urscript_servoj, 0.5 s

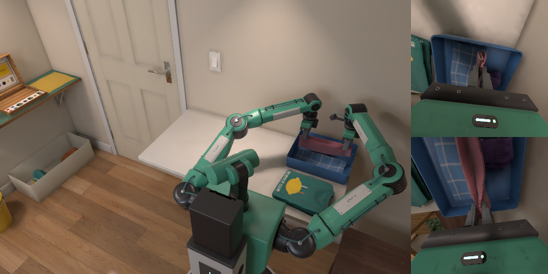R joints 127 36 -117 73 -61 95 -59, 670 -296 903, -1 0 -100, 100 1 -1, 11. L joints 115 -7 -96 46 113 -100 -37, 668 -99 903, 1 1 -100, 100 -1 1, 7. Torso joints 319. Base. Camera -667 -319 1952, 66 41 -63, 49 -87 -5
servoj([2.2166, 0.6265, -2.0478, 1.2789, -1.0691, 1.6651, -1.0301]) # right
rq_move(229) # right
servoj([1.9985, -0.1237, -1.6812, 0.7965, 1.9686, -1.7489, -0.6493]) # left
rq_move(239) # left
set_torso([0.319])
set_base([0.000, 0.000, 0.0000])

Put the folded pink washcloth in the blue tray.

servoj([2.2105, 0.7390, -2.0973, 1.5351, -1.1536, 1.4861, -0.9147]) # right
rq_move(240) # right
servoj([1.9661, -0.0106, -1.7339, 1.1316, 1.9192, -1.5642, -0.4642]) # left
rq_move(245) # left
